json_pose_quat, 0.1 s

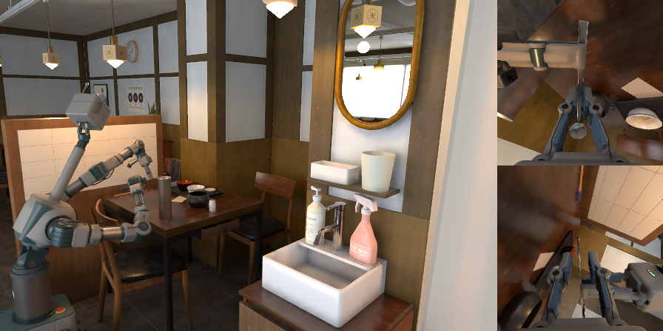R 654 169 171, 51 81 -28, -17 42 89, 26. L 709 159 201, 18 -43 -89, 51 81 -29, 7. Base. Camera -193 -1904 728, 62 76 -20, 78 -63 1
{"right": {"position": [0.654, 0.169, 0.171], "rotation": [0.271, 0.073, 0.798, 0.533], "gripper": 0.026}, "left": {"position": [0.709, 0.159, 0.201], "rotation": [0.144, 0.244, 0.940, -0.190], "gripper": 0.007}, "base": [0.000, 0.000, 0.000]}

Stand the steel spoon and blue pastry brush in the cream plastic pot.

{"right": {"position": [0.656, 0.173, 0.170], "rotation": [0.273, 0.073, 0.797, 0.533]}, "left": {"position": [0.708, 0.159, 0.202], "gripper": 0.000}}
